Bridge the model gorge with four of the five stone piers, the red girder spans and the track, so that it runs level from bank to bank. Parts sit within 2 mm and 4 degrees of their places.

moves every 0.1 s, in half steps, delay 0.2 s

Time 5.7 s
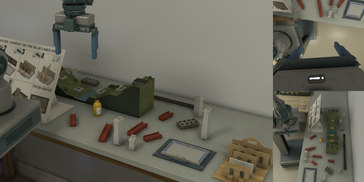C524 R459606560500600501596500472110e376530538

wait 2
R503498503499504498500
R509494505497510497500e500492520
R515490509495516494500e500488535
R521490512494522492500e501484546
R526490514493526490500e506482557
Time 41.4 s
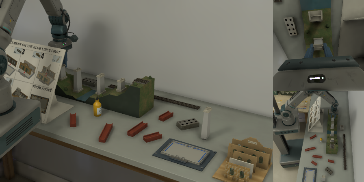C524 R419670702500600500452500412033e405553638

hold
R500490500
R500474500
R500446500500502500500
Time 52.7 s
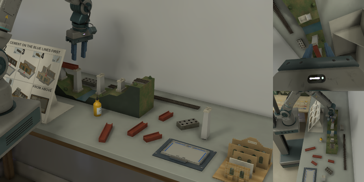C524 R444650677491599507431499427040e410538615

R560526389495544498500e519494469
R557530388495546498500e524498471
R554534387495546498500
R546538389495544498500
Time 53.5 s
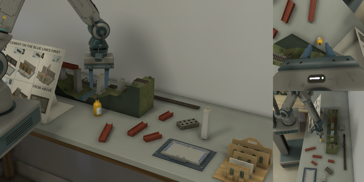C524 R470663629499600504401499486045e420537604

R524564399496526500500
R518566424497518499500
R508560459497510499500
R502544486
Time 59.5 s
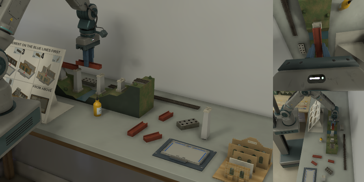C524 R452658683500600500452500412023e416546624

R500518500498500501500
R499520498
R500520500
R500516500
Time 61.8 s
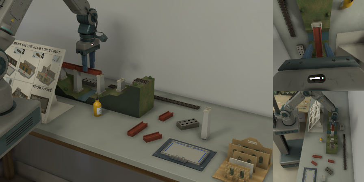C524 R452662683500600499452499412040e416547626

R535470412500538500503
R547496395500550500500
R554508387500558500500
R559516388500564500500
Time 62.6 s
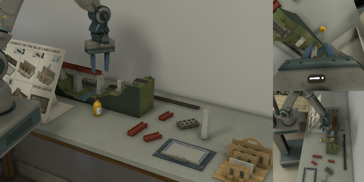C524 R470653647500600500407500462043e416537609

R578548412499566498500
R581554417499562498500
R583556421500558500500
R581562428500550500500
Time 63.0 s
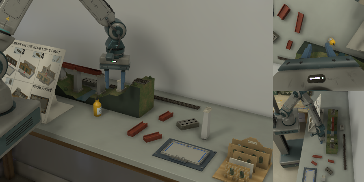C524 R487663627500600501401499514047e428543608

R574570436499540498500
R549568458499524498500
R524560480499510498500
R507540497
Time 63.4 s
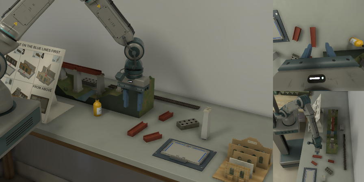C524 R505677611499600501413499550047e444555608

R501520502
hold
R497502499500500500500
hold
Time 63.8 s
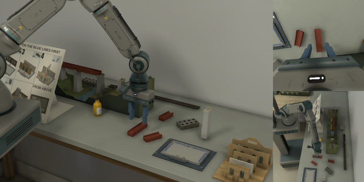C524 R508686609500600501416500554047e450562608

R500500500
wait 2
R500516500
R500534500500502500500
R500540500
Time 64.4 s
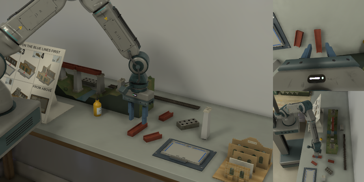C524 R508686609500600501416500554047e450562608

R500536500e518520496
R498522501
hold
hold
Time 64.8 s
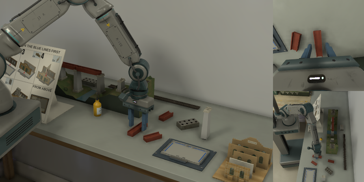C524 R508694609500600500416500555047e454566609

R500500500500500500471
hold
hold
hold
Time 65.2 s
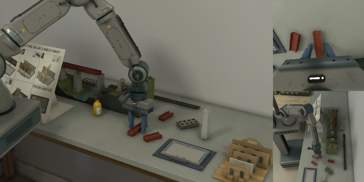C524 R508695609500600500416500555030e455567609

hold
R499500498500500500494
hold
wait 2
R501484502
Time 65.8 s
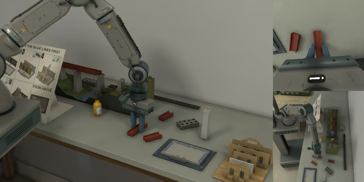C524 R508695608500600501416500555023e455567608

R499462503500498500500
R494430505500486500500
R486406513500470500500
R472398530500452500500
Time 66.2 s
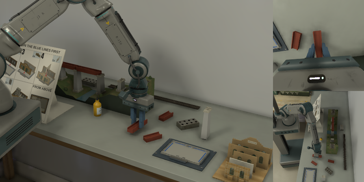C524 R508689609500600501415500553023e453564608

R456402544499440503500
R443412559499432503500
R435424569500426500500
R435436580500422500500e440456488
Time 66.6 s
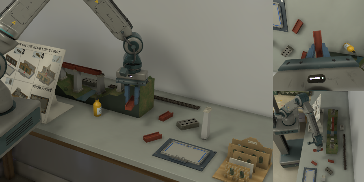C524 R500668616500600500402500517023e440550606

R439444589499422503500e452468491
R448454598499422503500
R454462607501424502500
R464476613501430502500
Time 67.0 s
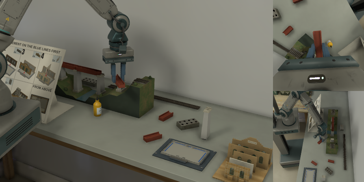C524 R486654634500600500409500459023e426540604

R476488616500436500500
R484506610500448500500
R487520598503462501500
R492532561503478501500
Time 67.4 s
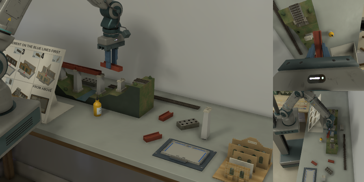C524 R479649658500600499441499419023e423541610

R498540525
R499530507
R500516500
R500506500
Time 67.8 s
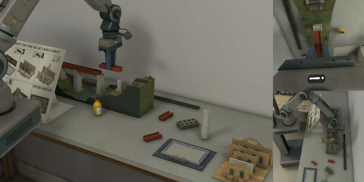C524 R477657670499600500453500412023e427547618

hold
hold
hold
hold
hold
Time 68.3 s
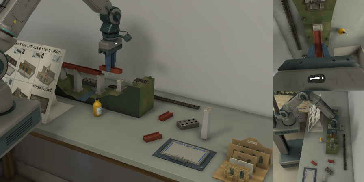C524 R477658670500600500452500412023e428548619

hold
R501506497
R501510497499502498500
R499516498
R498518501
R500520500
R502520499
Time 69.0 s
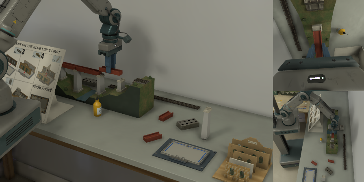C524 R477660669500600500451500413023e428549619

R500516500
R500514500
R500510500
hold
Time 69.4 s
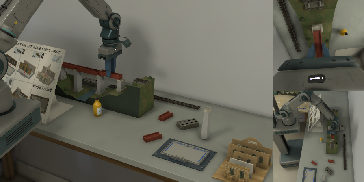C524 R477664669500600500451500413023e429551621

R499502498
hold
hold
R500502500
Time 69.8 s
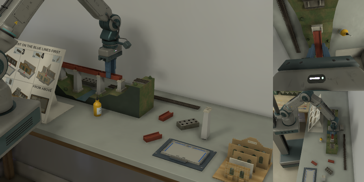C524 R477665669500600500451500413023e429551621

hold
hold
R500502500500500500517
hold
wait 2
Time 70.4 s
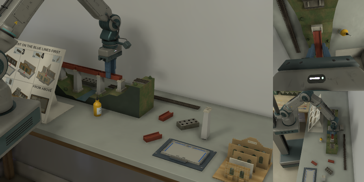C524 R477665669500600500451500413039e429551621

R500488500
R500470500
R514454492500496500500
R540444477500488500500
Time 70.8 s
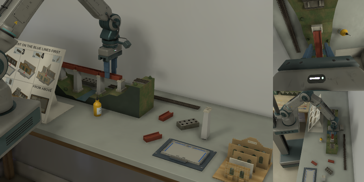C524 R477664669500600500451500413040e429551621

R570446461500476500500
R595458448498464501500e546506457
R607466440499456503503
R612470438501448502500
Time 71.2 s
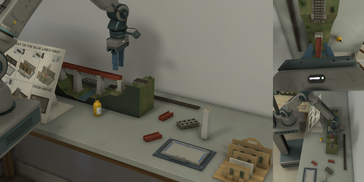C524 R488652663501600500464500407040e430548615

R612470438500444500500
R611470439500440500500
R609474440500440500503
R605480441500442500500
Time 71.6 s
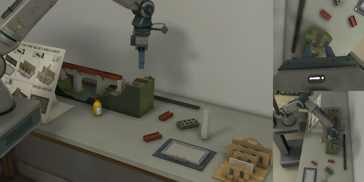C524 R513645650500600500502500400043e443553606

R588506451500446500500
R560548468500452500500
R532586483499454498500
R511614495499452498500
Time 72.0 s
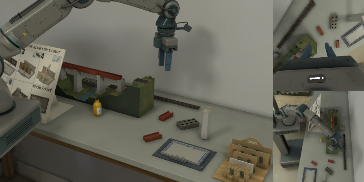C524 R534644639500600500543500410046e457564600

R499626498500454500500
R498628501500460500500
R500610500499472498500
R498584501500486500500
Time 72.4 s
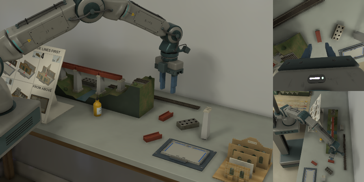C524 R536669637500600500571500430046e464576599

R498552501
R500526500e506516495
R500508500
hold
